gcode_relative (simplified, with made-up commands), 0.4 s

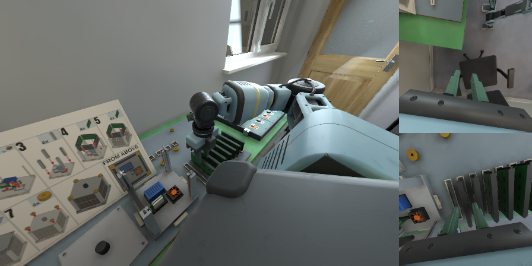R 363 -358 894, 0 0 -100, -18 -98 0, 31. L 346 381 1083, 0 0 -100, -97 25 0, 26. Base. Head -55 38. Camera 178 -71 1278, 45 -65 -62, -82 -57 0

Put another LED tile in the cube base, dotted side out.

T1 G91 G1 X-0.2 Y-0.1 Z-32.4
